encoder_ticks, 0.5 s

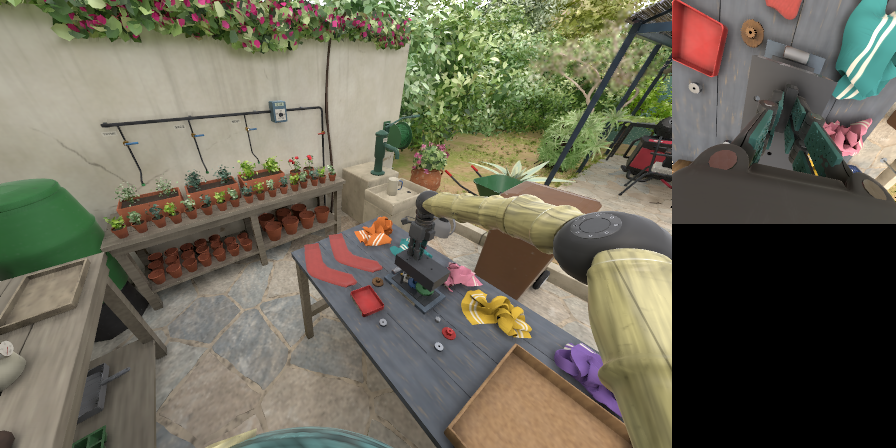R joints 104 -10 51 54 129 68 -21, 870 231 197, -2 0 -100, 95 -31 -1, 14. Torso joints 743. Base. Camera 121 56 810, 65 51 -56, 62 -78 0
3233,1935,2625,2666,3516,2822,1808,14,743,0,0,2048

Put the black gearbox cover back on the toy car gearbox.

3223,1924,2624,2638,3511,2825,1800,8,743,0,0,2048
